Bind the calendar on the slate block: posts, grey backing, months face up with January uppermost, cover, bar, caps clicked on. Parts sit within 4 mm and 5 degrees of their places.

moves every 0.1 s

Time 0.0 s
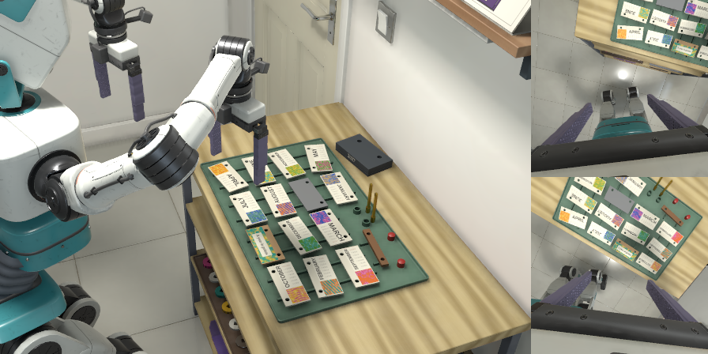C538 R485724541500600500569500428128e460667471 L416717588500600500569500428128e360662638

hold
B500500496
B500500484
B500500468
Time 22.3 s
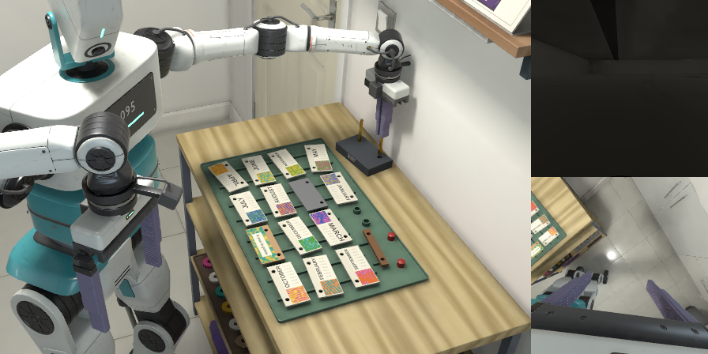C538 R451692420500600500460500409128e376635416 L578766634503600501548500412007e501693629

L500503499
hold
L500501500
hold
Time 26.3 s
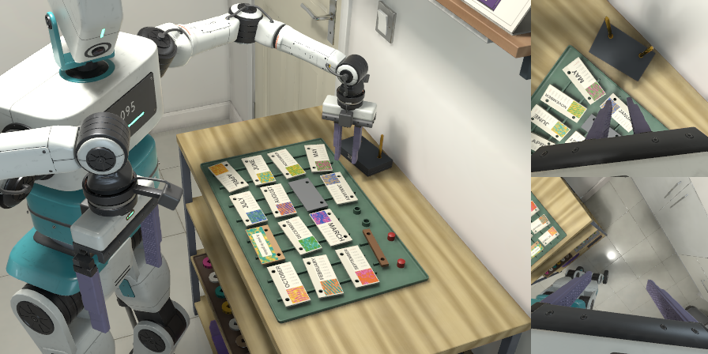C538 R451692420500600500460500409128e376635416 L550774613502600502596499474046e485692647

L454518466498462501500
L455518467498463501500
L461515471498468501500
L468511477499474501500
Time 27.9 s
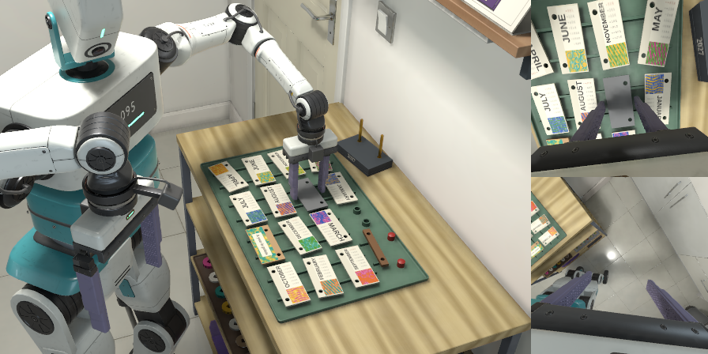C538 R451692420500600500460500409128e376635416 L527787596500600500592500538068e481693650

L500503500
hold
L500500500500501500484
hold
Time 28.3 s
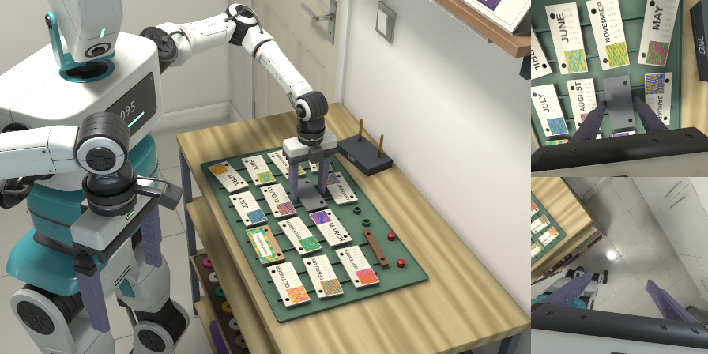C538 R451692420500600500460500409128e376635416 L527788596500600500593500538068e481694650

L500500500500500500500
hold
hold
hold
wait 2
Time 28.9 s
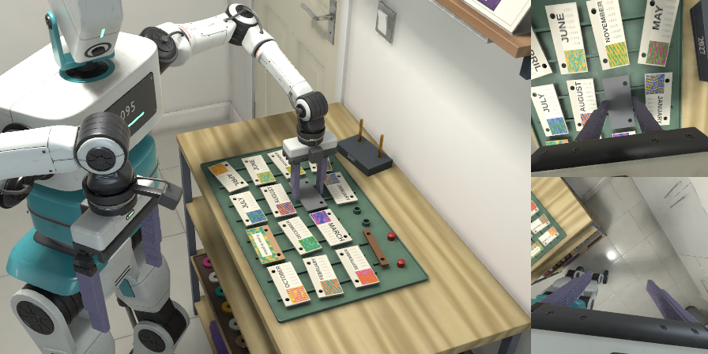C538 R451692420500600500460500409128e376635416 L527788596500600500593500538057e481694650

L500493500
L502485502
L510478510500499500500
L519475520500498500500
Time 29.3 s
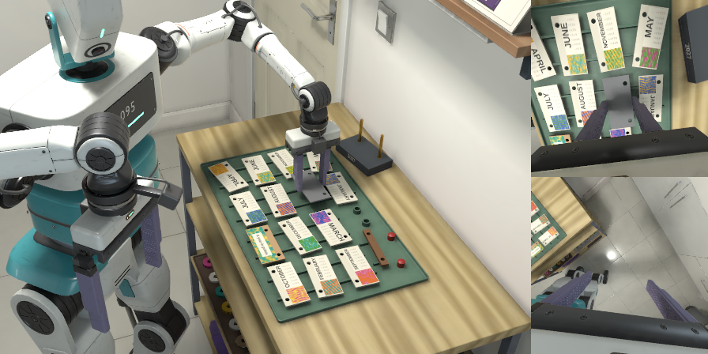C538 R450692420500600500460500409128e376635416 L529780599500600500592500539057e480691651

L529474532500496500500
L536476539500495500500
L540479543500495500500
L541482544500496500500e508498495
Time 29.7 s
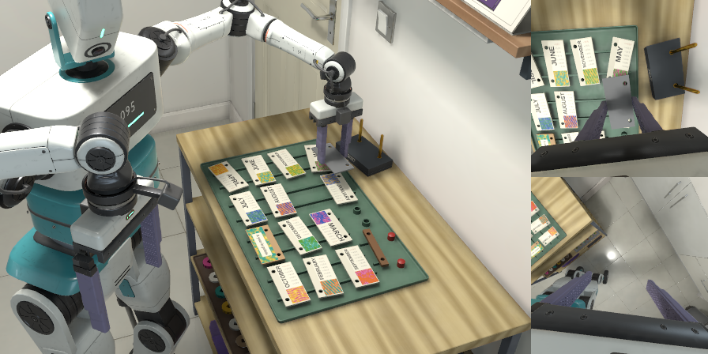C538 R451692420500600500460500409128e376635416 L545770616499600499589501545057e480689651

L542483544501496500500
L542485544501495499500
L539489542501495499500
L534491537501496499500
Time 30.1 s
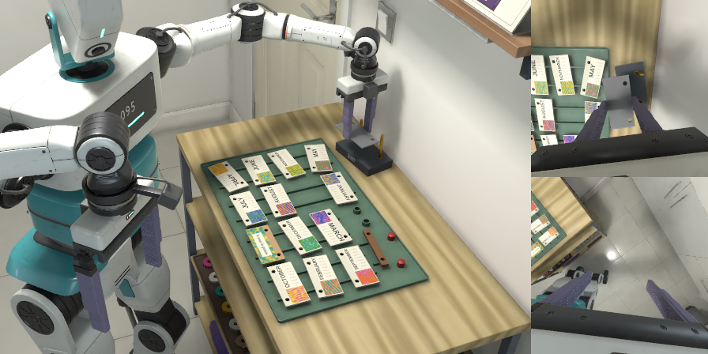C538 R451692420500600500460500409128e376635416 L562764635499600499586501551057e487690646

L524496526501497499500
L515500516
hold
L502500502
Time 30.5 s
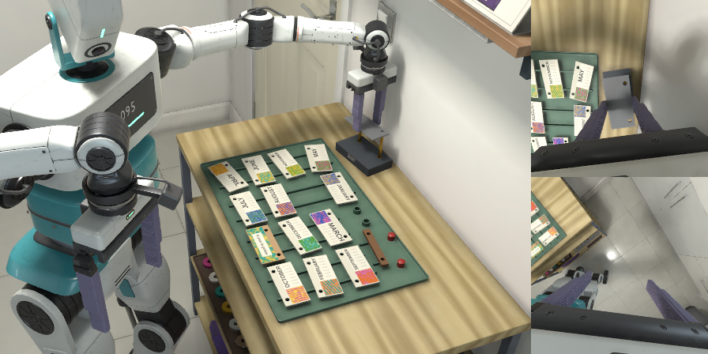C538 R451692420500600500460500409128e376635416 L568764641500600499585500553057e493692640

hold
hold
L501504500
L501507500
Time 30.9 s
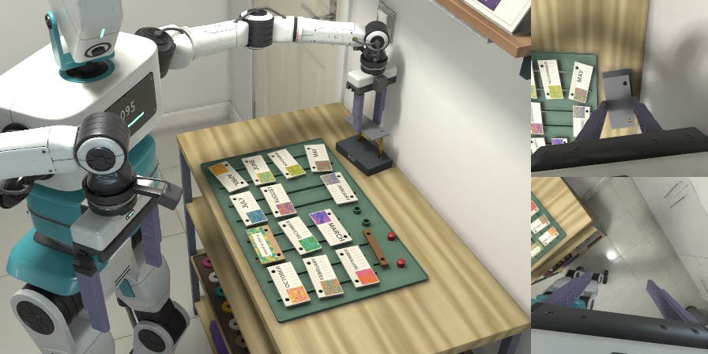C538 R451692420500600500460500409128e376635416 L568765641500600500585500553057e493692640

L500509499
L500511499
L500518500
L500524500
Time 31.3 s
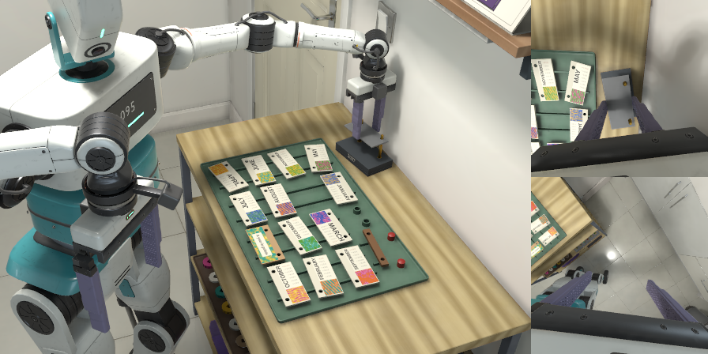C538 R450692420500600500460500409128e376635416 L568771641500600500585500553057e493694639

L500528500
L500527500
L500522500501500500500
L500515501
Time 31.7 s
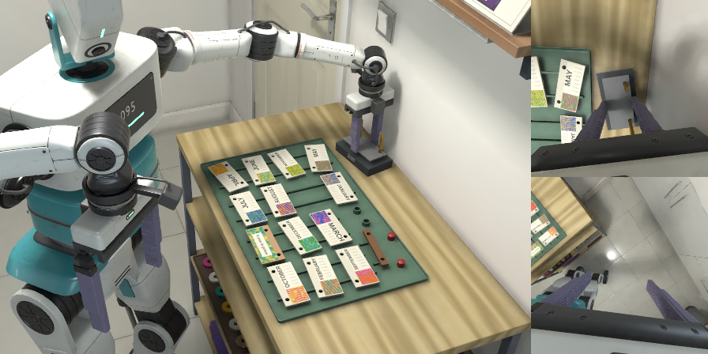C538 R451692420500600500460500409128e376635416 L568782641500600500585500553057e495698636

L500509500
L500504500500500500511
hold
L500500500
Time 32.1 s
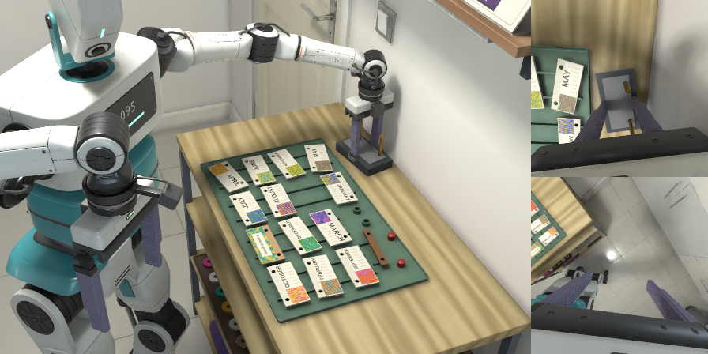C538 R451692420500600500460500409128e376635416 L568784641500600500585500553057e495699635

hold
hold
hold
hold
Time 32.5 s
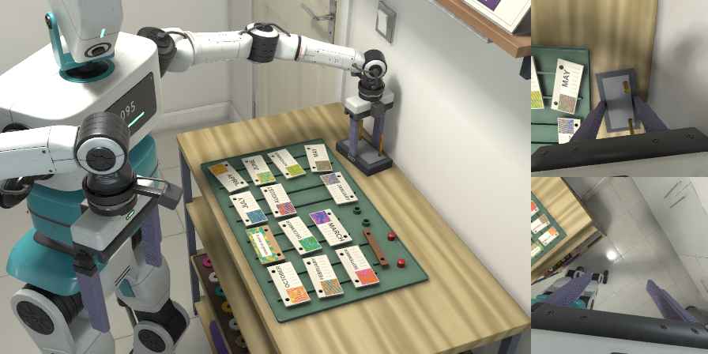C538 R451692420500600500460500409128e376635416 L568784641500600500585500553068e495699635

hold
L500494500
L500485500
L500471500
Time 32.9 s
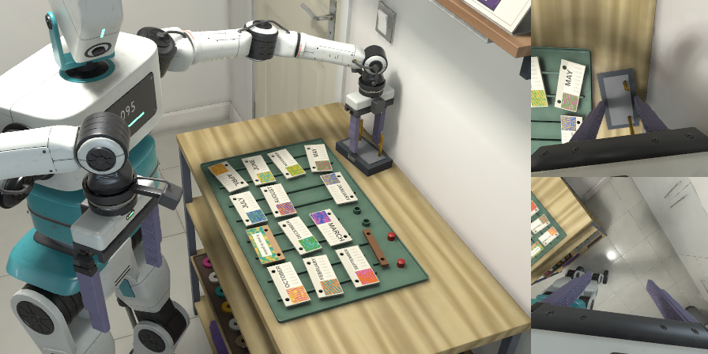C538 R451692420500600500460500409128e376635416 L568779641500600501585500553068e494698636

L499462498
L494462491
L488469480
L480480465499501500500
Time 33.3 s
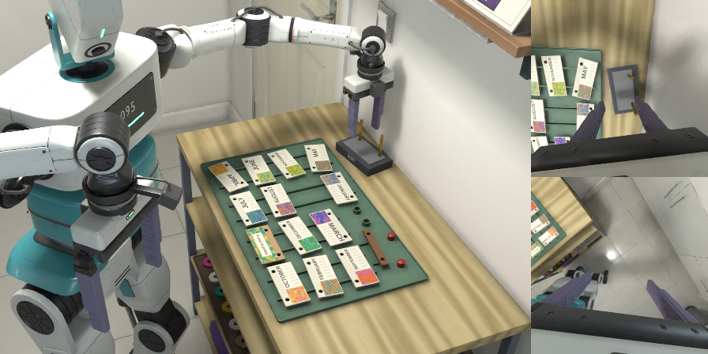C538 R451692420500600500460500409128e376635416 L564764635501600501585499553068e491692642

L474492454499502500500
L470501449500502501500
L470507447500502501500
L470512447499502501500
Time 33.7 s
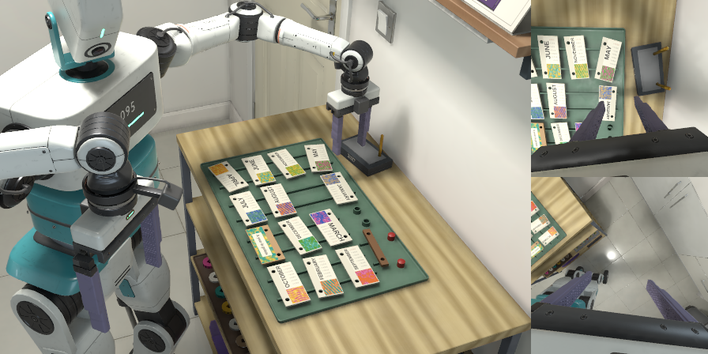C538 R451692420500600500460500409128e376635416 L552765612501600501587499550068e485690647

L470514447499502501500
L469516447499502501500
L470517448499503500500e508505492
L470517449
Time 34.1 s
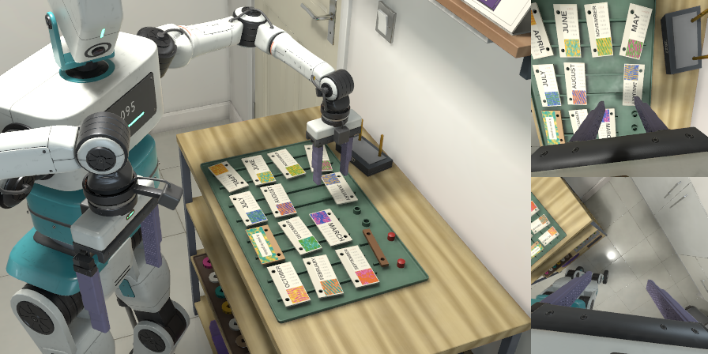C538 R451692420500600500460500409128e376635416 L539772590501600501588499547068e487693645

L471517449499502500500
L470519449499502501500
L471518450499502501500
L474516455500502501500
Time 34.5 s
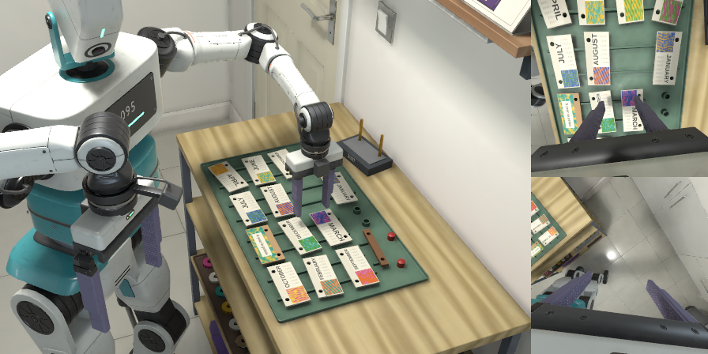C538 R451692420500600500460500409128e376635416 L526779567500600500590500544068e494700636

L478513461500502500500
L484509472
L490506483
L495503492
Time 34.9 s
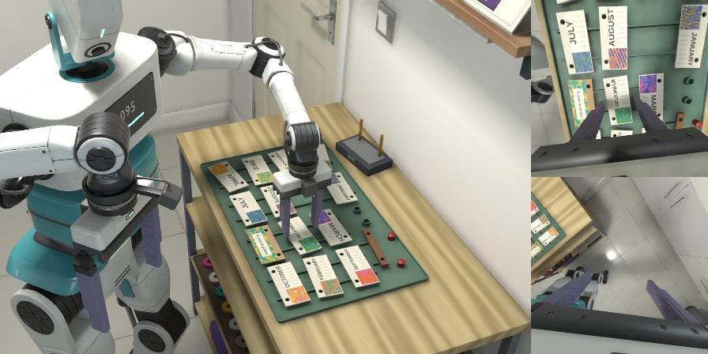C538 R451692420500600500460500409128e376635416 L520783557500600500590499543068e498705628

hold
hold
hold
L500504500
L500509500500501500500
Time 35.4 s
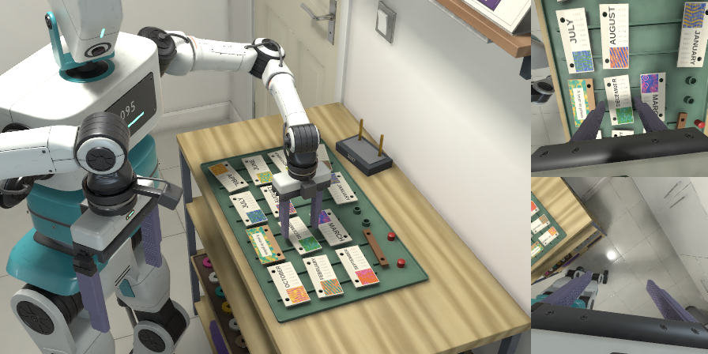C538 R451692420500600500460500409128e376635416 L520784556500600500590500543068e498706628

L500511500
L501510500
L501506500
L500502500
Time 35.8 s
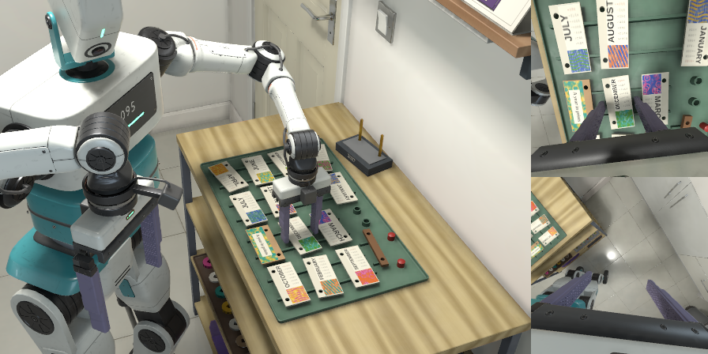C538 R451692420500600500460500409128e376635416 L520788556500600500591500542068e498707627

hold
L500500500500500500484
hold
hold
L500500500
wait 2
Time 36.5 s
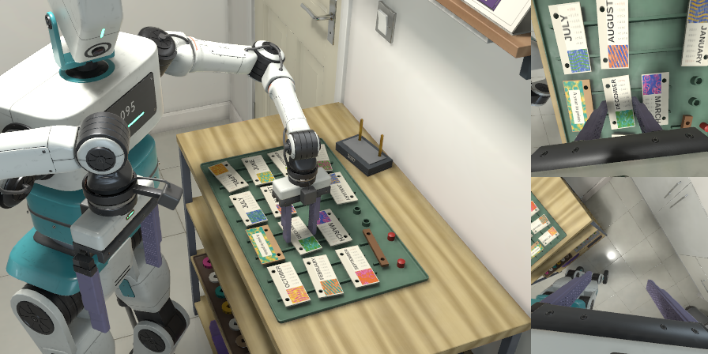C538 R451692420500600500460500409128e376635416 L520788556500600500591500542057e498707627

hold
hold
L500494500
L500488501500499500500
L504484507500492500500
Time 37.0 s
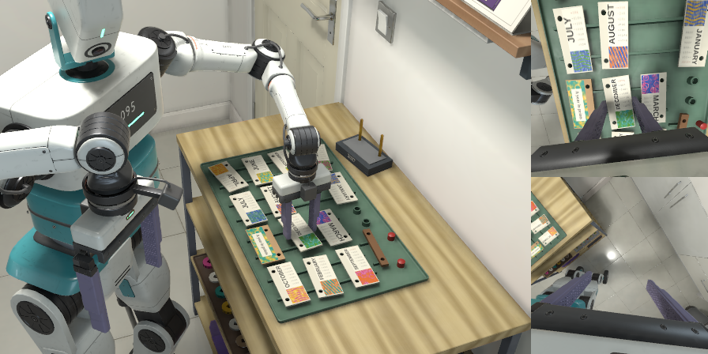C538 R451692420500600500460500409128e376635416 L520784557500600500590500544057e498706628

L509483515500484501500
L514483524499473501500
L518484531500465500500
L520485536500461500500
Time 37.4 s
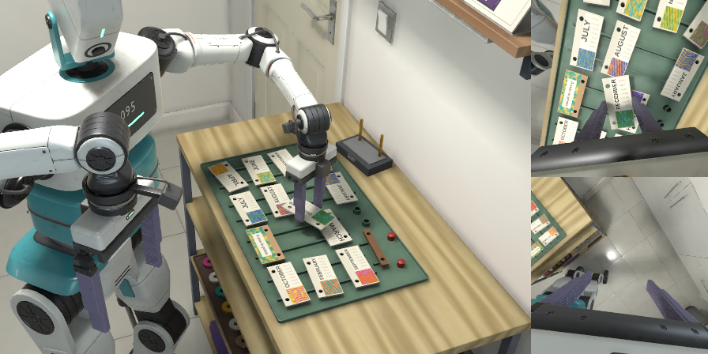C538 R451692420500600500460500409128e376635416 L527777568500600499562501578057e495702635

L521486537500459500500
L522488537501459500500
L522490537501460500500
L521490536500459500500
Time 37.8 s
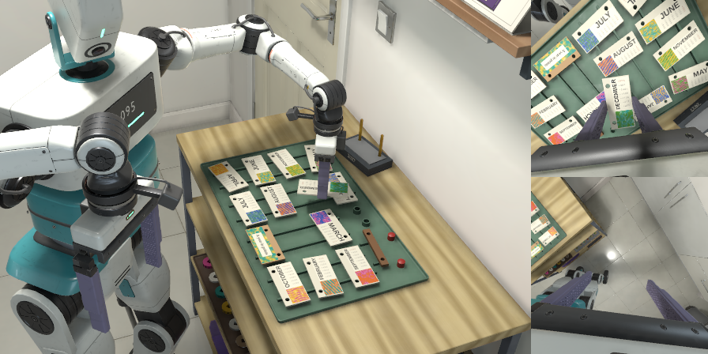C538 R451692420500600500460500409128e376635416 L536772585500600500505500600057e489697642

L521490537500459500500
L521491537501459500500
L521491536501459500500
L521492536501460499500
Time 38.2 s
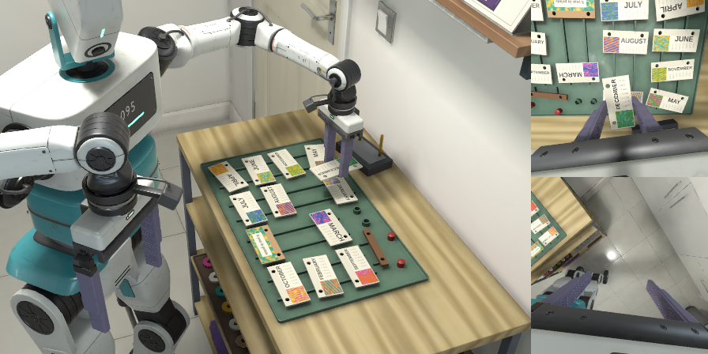C538 R451692420500600500460500409128e376635416 L545768601500600500445500583057e486693646

L522492537500460499500
L522493537500459500500e499493502
L521493537500459500500
L521493536501459499500
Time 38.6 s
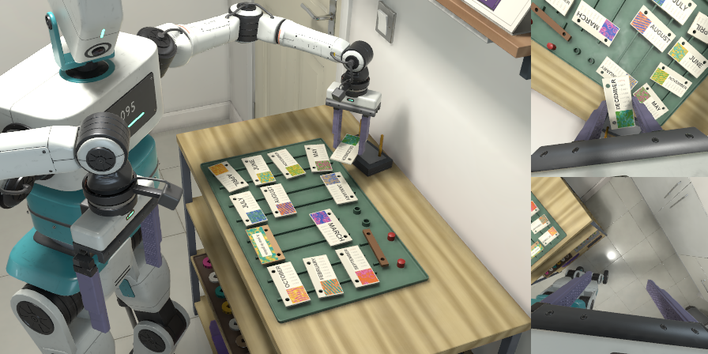C538 R451692420500600500460500409128e376635416 L554765617500600500406500535057e485691647

L521495537501459500500
L522496536501459500500
L521496535500460500500
L519498533501464499500
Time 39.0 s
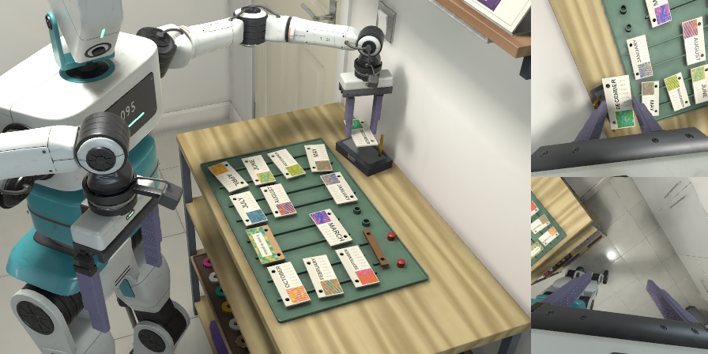C538 R451692420500600500460500409128e376635416 L563763633500600499403499475057e489692644

L516500529501468499500
L512502520501478499500
L507504512501487500500
L503503505
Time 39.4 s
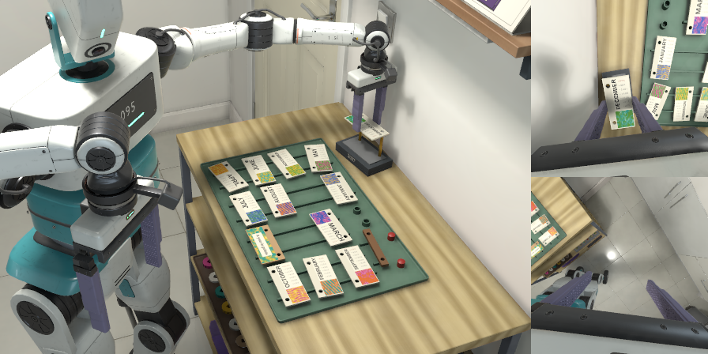C538 R451692420500600500460500409128e376635416 L568764641500600500415500447057e493693640

L501501501500499500500
hold
hold
hold
hold
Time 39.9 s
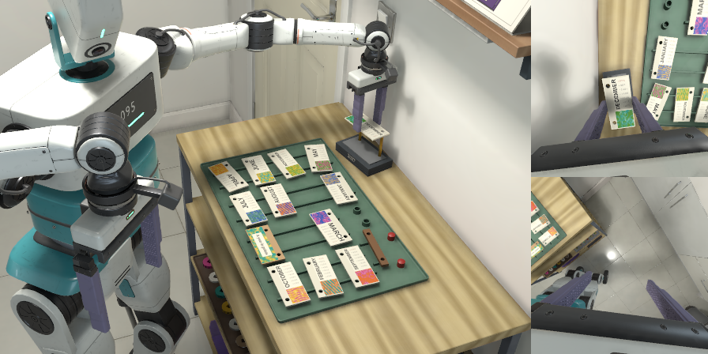C538 R451692420500600500460500409128e376635416 L568764641500600500415500447057e493693639

L500504500
L500509500
L500514500
L500518500
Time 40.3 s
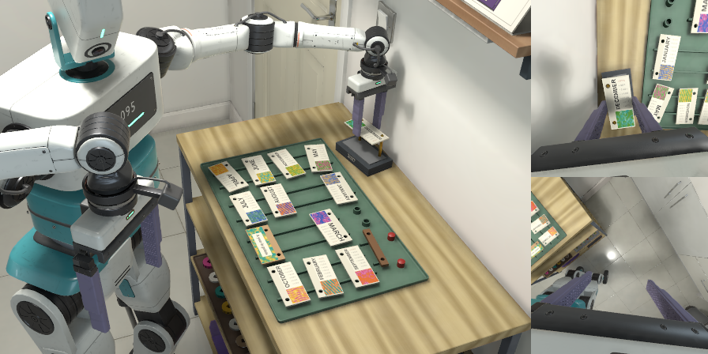C538 R451692420500600500460500409128e376635416 L568768641500600500415500447057e493694639

L500526500
L500531500
L500528500
L500521501
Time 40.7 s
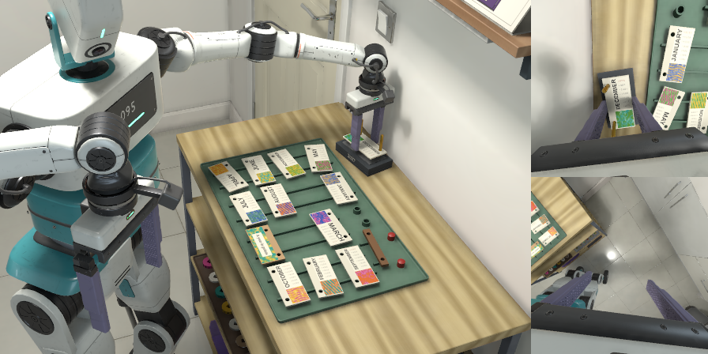C538 R451692420500600500460500409128e376635416 L568780641500600500415500447057e494699636

L500512500
L500505500500500500511
hold
L500500500
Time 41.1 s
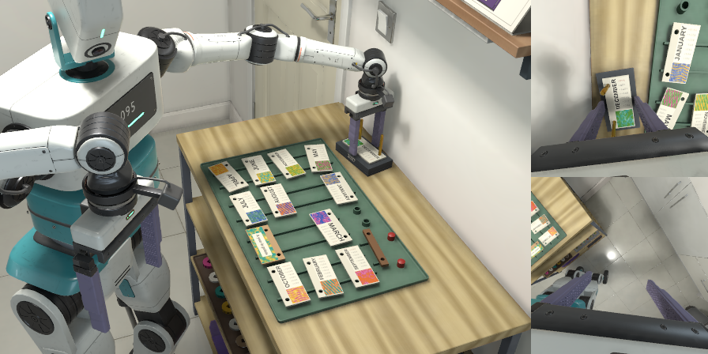C538 R451692420500600500460500409128e376635416 L568783641500600500415500447068e495700635

hold
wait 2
L500494500
L499488499
L490484498
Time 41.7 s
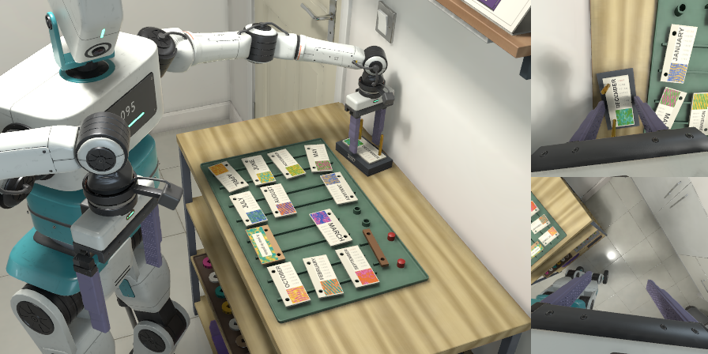C538 R451692420500600500460500409128e376635416 L568780641500600500415500448068e494699636

L479484496500501499500
L463490494500502500500
L451498491499503500500
L444504489499503500500
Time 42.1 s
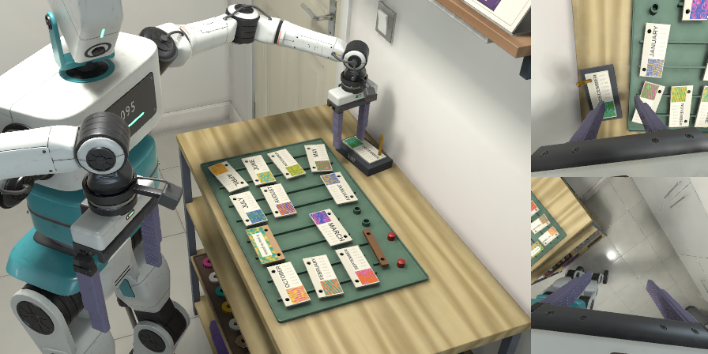C538 R451692420500600500460500409128e376635416 L553776638501600501413501450068e481691651

L441507488499503501500
L441510488499503501500
L443511488499503501500
L449511489499503501500
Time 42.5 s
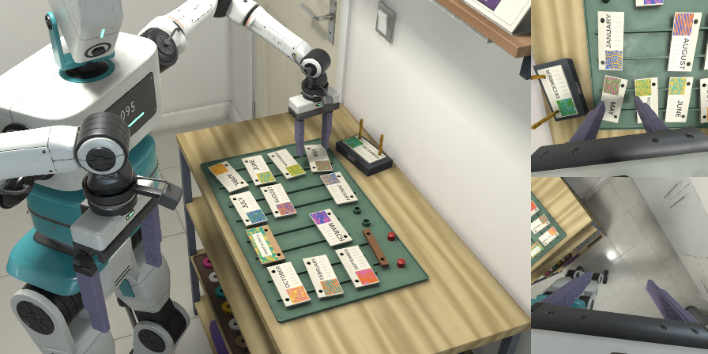C538 R451692420500600500460500409128e376635416 L528780633501600501411501454068e467677659

L456510491499502501500e483483505
L469507494
L482503496499501501500
L491502499500501501500
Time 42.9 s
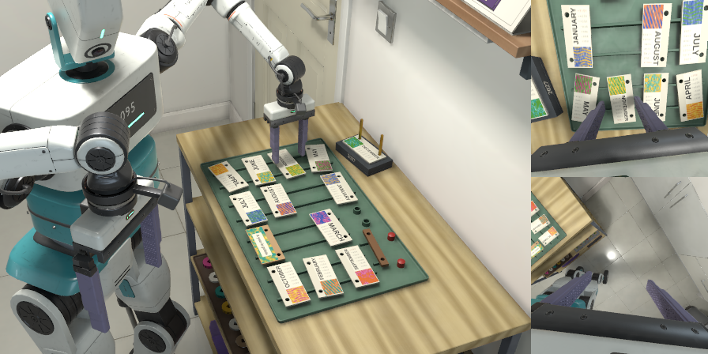C538 R450692420500600500460500409128e376635416 L514783630501600500410501456068e461671660

hold
hold
hold
L501504499
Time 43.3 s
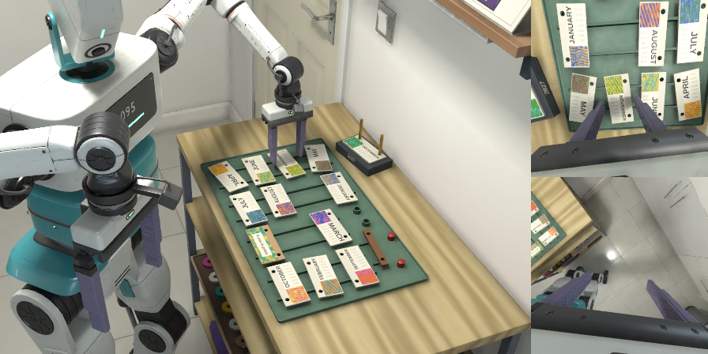C538 R451692420500600500460500409128e376635416 L513783629500600500410500456068e461671660

L501509498
L500511498
L500510500
L500507500
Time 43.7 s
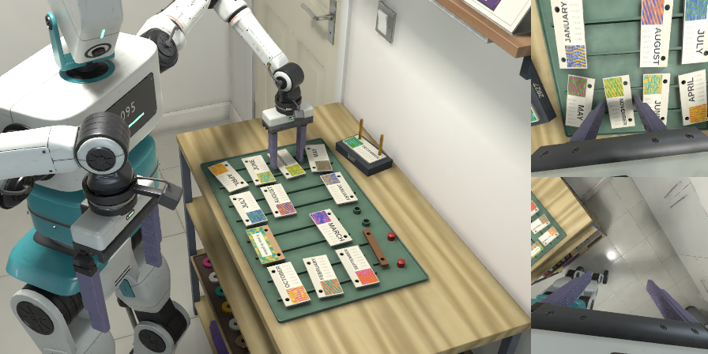C538 R451692420500600500460500409128e376635416 L513787629500600500410500456068e463673660

hold
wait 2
L500500500500500500484
hold
hold
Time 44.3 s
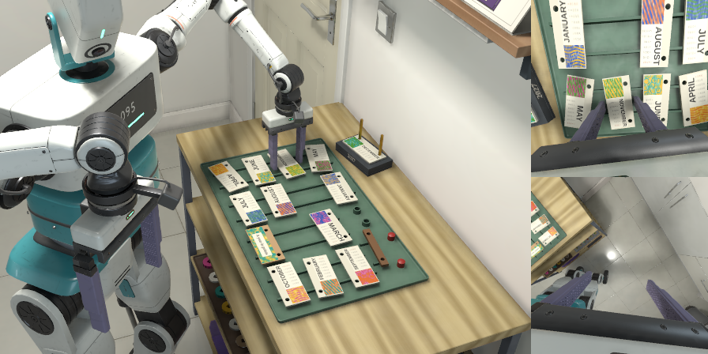C538 R451692420500600500460500409128e376635416 L513788629500600500410500456058e463674660

hold
hold
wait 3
L500493500
L501485501500503500500
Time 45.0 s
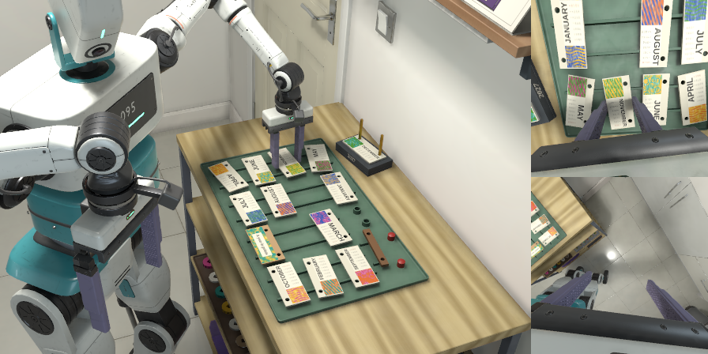C538 R451692420500600500460500409128e376635416 L513786629500600500410500457057e463673660

L508479502500513500500
L516476503500525500500
L522477505500535500500
L526480506500541500500
